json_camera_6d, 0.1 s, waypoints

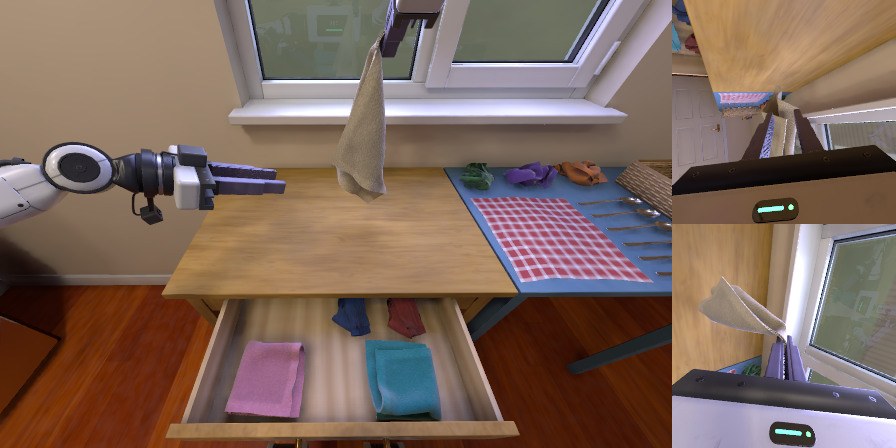R 87 -293 381, 0 -5 100, 0 -100 -5, 3. L -123 -85 462, 78 -6 62, -52 -60 61, 37. Base. Head 0 45. Camera 1290, 0 -71 -71
{"right": {"position": [0.087, -0.293, 0.381], "rotation": [-1.000, -0.001, 0.004, 0.001, -0.999, -0.051], "gripper": 0.003}, "left": {"position": [-0.123, -0.085, 0.462], "rotation": [-0.336, 0.799, 0.498, -0.524, -0.598, 0.607], "gripper": 0.037}, "base": [0.000, 0.000, 0.000], "head": [-0.001, 0.786]}

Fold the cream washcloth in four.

{"right": {"position": [0.087, -0.293, 0.381], "rotation": [-1.000, 0.013, 0.004, -0.013, -0.998, -0.053], "gripper": 0.003}, "left": {"position": [-0.111, -0.103, 0.464], "rotation": [-0.350, 0.764, 0.542, -0.399, -0.645, 0.652], "gripper": 0.039}, "base": [0.000, 0.000, 0.000], "head": [-0.001, 0.791]}
